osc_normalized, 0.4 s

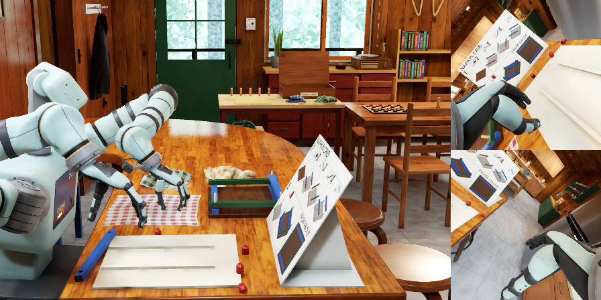R 360 -441 1243, 0 0 -100, 98 -18 0, 81, tips 13 -10 103, 18 89 104, 3 90 105. L 406 -3 1109, 1 0 -100, -100 5 -1, 31, tips 13 -18 104, 18 -61 105, 3 -61 106. Base. Camera 591 -1437 1626, -3 97 -24, 100 3 0

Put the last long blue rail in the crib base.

[0.000, -0.002, -0.001, 0.000, 0.000, 0.000, -1.00, 0.000, 0.000, 0.000, 0.000, 0.000, 0.000, 0.000, 0.000, 0.000, -0.266, -0.371, -0.052, -0.005, -0.003, -0.038, 0.23, 0.000, 0.000, 0.000, 0.000, 0.000, 0.000, 0.000, 0.000, 0.000, 0.000, 0.000, 0.000]
